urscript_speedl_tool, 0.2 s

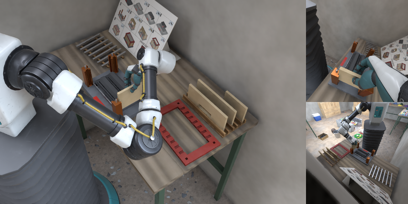R -89 906 859, -27 95 -18, -60 -2 80, 8, tips 14 36 125, 23 59 126, 6 59 125, -10 43 56, -22 42 50. Base. Camera 1071, 0 76 65, 100 0 0

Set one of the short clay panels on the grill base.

speedl(in_tool([-0.030, -0.002, 0.088, 0.00, 0.00, 0.00]), a=5)
rq_move(255)
set_thumb([0.000, 0.000, 0.000])
set_index([0.000, 0.000, 0.000])
set_middle([0.000, 0.000, 0.000])
set_ring([0.000, 0.000, 0.000])
set_little([0.000, 0.000, 0.000])
set_base([0.000, 0.000, 0.00])
